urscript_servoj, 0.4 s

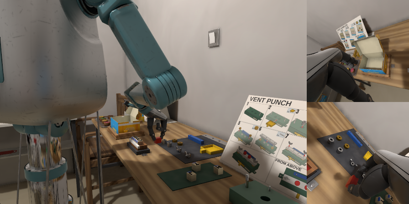R joints -3 36 -38 115 -13 -83 85, 331 -271 96, 0 -1 -100, 79 -61 0, 11, tips 15 29 124, 15 63 125, 6 45 63. L joints 23 -7 -31 126 -15 -115 22, 404 68 342, 0 0 -100, -100 0 0, 96, tips 15 12 123, 21 -106 124, 4 -106 125. Torso joints 485. Base. Camera -504 -581 370, 92 36 -14, 36 -93 -2
servoj([-0.0515, 0.6203, -0.6595, 2.0004, -0.2258, -1.4567, 1.4829]) # right
rq_move(227) # right
set_thumb([0.015, 0.029, 0.124]) # right
set_index([0.015, 0.063, 0.125]) # right
set_middle([0.006, 0.045, 0.063]) # right
servoj([0.4020, -0.1236, -0.5366, 2.1971, -0.2688, -2.0066, 0.3822]) # left
rq_move(0) # left
set_thumb([0.015, 0.012, 0.123]) # left
set_index([0.021, -0.106, 0.124]) # left
set_middle([0.004, -0.106, 0.125]) # left
set_torso([0.485])
set_base([0.000, 0.000, 0.0000])

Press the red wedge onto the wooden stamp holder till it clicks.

servoj([0.1209, 0.3231, -0.7530, 1.7942, -0.3520, -1.6059, 1.5107]) # right
rq_move(255) # right
set_thumb([0.016, 0.045, 0.119]) # right
set_index([0.017, 0.048, 0.120]) # right
